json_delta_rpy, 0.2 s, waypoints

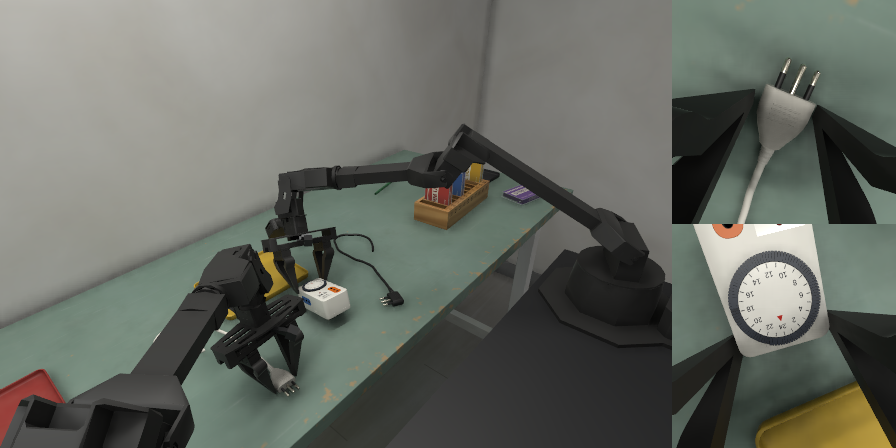R 500 -168 34, -42 24 -87, 19 97 18, 56. L 377 4 13, -27 -2 -96, -7 100 -1, 41. Camera -25 251 532, 63 -61 -48, -71 -70 -5

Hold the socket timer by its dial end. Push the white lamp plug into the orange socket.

{"right": {"position": {"x": -2.1, "y": 1.1, "z": 0.1}, "rotation": {"roll": 0.3, "pitch": -0.2, "yaw": 1.3}, "grip": 0.70}, "left": {"position": {"x": 0.1, "y": 0.0, "z": -0.4}, "rotation": {"roll": -0.1, "pitch": 0.0, "yaw": 0.3}, "grip": 0.70}}
